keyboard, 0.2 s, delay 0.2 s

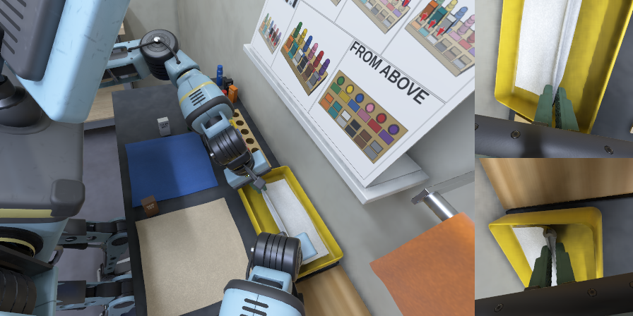R 191 595 202, 41 86 31, -81 50 -30, 8. L 120 594 389, 51 86 3, -82 49 -30, 7. Base. Camera 1440, 7 77 64, 100 -9 0

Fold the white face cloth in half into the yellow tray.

R> a4 f4 s2 j1 x1 L> a5 f3 s1 j1 x2
